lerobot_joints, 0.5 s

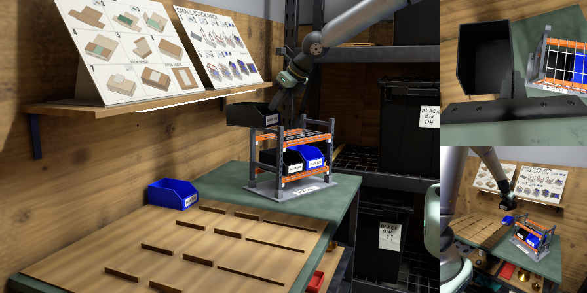R joints 45 11 45 115 -30 24 31, 582 -58 1173, 58 -11 -81, -18 -98 0, 2. Torso joints 595. Base. Camera 176 1080 1319, 45 -86 -22, -89 -46 0
{"j1.pos": 45.2, "j2.pos": 11.1, "j3.pos": 45.0, "j4.pos": 114.5, "j5.pos": -30.2, "j6.pos": 24.2, "j7.pos": 31.4, "grip.pos": 2, "t1.pos": 595.5, "forward.pos": 0.0, "left.pos": 0.0, "turn_left.pos": 0.0}

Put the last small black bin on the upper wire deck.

{"j1.pos": 62.1, "j2.pos": 5.6, "j3.pos": 45.7, "j4.pos": 117.2, "j5.pos": -12.0, "j6.pos": 22.3, "j7.pos": 10.4, "grip.pos": 0, "t1.pos": 595.4, "forward.pos": 0.0, "left.pos": 0.0, "turn_left.pos": 0.0}
